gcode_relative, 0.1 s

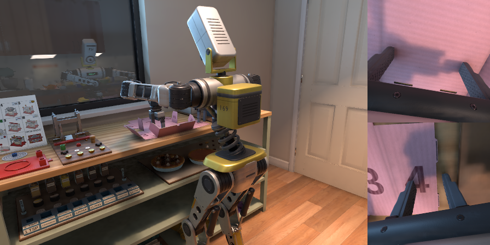R 487 -254 17, -1 8 -100, 13 -99 -8, 44. L 503 76 15, 0 -5 -100, -100 1 0, 109. Base. Camera -765 779 453, 79 -55 -27, -58 -81 -4

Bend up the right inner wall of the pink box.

T1 G91 G1 X-0.2 Y1.6 Z-1.9
T2 G91 G1 X0.0 Y0.0 Z0.0 A0.0 B0.0 C0.0 S109.7
M100 (base) 0.0 -0.2 -0.1
